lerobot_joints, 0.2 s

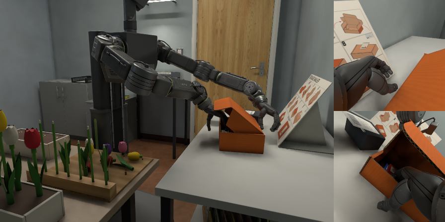R joints 69 28 -97 103 28 -60 74, 519 -3 92, 6 4 -100, 94 34 7, 60, tips 13 3 104, 17 76 106, 3 76 106, -10 76 102, -23 78 91. L joints 67 9 -71 34 90 -33 7, 719 29 115, -3 -50 -86, -98 17 -7, 25, tips 13 -20 104, 18 -58 105, 4 -58 105, -10 -59 102, -24 -60 92. Torso joints 727. Base. Camera 819 -1019 413, -47 85 -23, 88 48 0
{"right_j1.pos": 69.1, "right_j2.pos": 27.6, "right_j3.pos": -97.1, "right_j4.pos": 102.6, "right_j5.pos": 27.8, "right_j6.pos": -59.8, "right_j7.pos": 73.8, "right_grip.pos": 74, "right_thumb_x.pos": 12.9, "right_thumb_y.pos": 3.4, "right_thumb_z.pos": 104.4, "right_index_x.pos": 17.4, "right_index_y.pos": 75.9, "right_index_z.pos": 105.6, "right_middle_x.pos": 3.4, "right_middle_y.pos": 75.8, "right_middle_z.pos": 105.5, "right_ring_x.pos": -10.3, "right_ring_y.pos": 76.1, "right_ring_z.pos": 102.5, "right_little_x.pos": -23.3, "right_little_y.pos": 77.7, "right_little_z.pos": 90.8, "left_j1.pos": 66.8, "left_j2.pos": 9.2, "left_j3.pos": -71.1, "left_j4.pos": 33.9, "left_j5.pos": 90.4, "left_j6.pos": -33.5, "left_j7.pos": 7.3, "left_grip.pos": 31, "left_thumb_x.pos": 12.6, "left_thumb_y.pos": -20.3, "left_thumb_z.pos": 104.4, "left_index_x.pos": 17.5, "left_index_y.pos": -58.5, "left_index_z.pos": 104.9, "left_middle_x.pos": 3.5, "left_middle_y.pos": -57.9, "left_middle_z.pos": 105.0, "left_ring_x.pos": -10.4, "left_ring_y.pos": -58.6, "left_ring_z.pos": 102.1, "left_little_x.pos": -23.7, "left_little_y.pos": -59.7, "left_little_z.pos": 92.0, "t1.pos": 727.5, "forward.pos": 0.0, "left.pos": 0.0, "turn_left.pos": 0.0}

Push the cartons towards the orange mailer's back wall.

{"right_j1.pos": 68.6, "right_j2.pos": 24.1, "right_j3.pos": -97.6, "right_j4.pos": 100.6, "right_j5.pos": 28.2, "right_j6.pos": -61.2, "right_j7.pos": 74.6, "right_grip.pos": 75, "right_thumb_x.pos": 13.0, "right_thumb_y.pos": 3.6, "right_thumb_z.pos": 104.4, "right_index_x.pos": 17.4, "right_index_y.pos": 75.7, "right_index_z.pos": 105.7, "right_middle_x.pos": 3.3, "right_middle_y.pos": 76.1, "right_middle_z.pos": 105.4, "right_ring_x.pos": -10.3, "right_ring_y.pos": 75.9, "right_ring_z.pos": 102.5, "right_little_x.pos": -22.7, "right_little_y.pos": 77.1, "right_little_z.pos": 91.3, "left_j1.pos": 66.7, "left_j2.pos": 9.0, "left_j3.pos": -71.0, "left_j4.pos": 33.6, "left_j5.pos": 90.5, "left_j6.pos": -33.4, "left_j7.pos": 7.0, "left_grip.pos": 31, "left_thumb_x.pos": 12.2, "left_thumb_y.pos": -19.7, "left_thumb_z.pos": 104.3, "left_index_x.pos": 17.5, "left_index_y.pos": -58.5, "left_index_z.pos": 104.9, "left_middle_x.pos": 3.5, "left_middle_y.pos": -57.8, "left_middle_z.pos": 105.0, "left_ring_x.pos": -10.6, "left_ring_y.pos": -59.1, "left_ring_z.pos": 102.2, "left_little_x.pos": -23.6, "left_little_y.pos": -59.7, "left_little_z.pos": 92.0, "t1.pos": 728.3, "forward.pos": 0.0, "left.pos": 0.0, "turn_left.pos": 0.0}
